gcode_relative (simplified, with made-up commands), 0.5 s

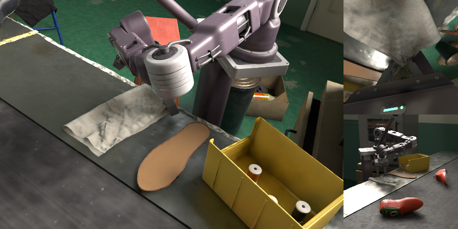R 69 -168 801, 4 42 -91, -100 8 0, 46. Camera 756 -446 1380, -71 29 -64, 29 95 11

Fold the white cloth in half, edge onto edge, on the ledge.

G91 G1 X0.2 Y-4.0 Z17.9 A1.0 B0.0 C0.1 S46.4
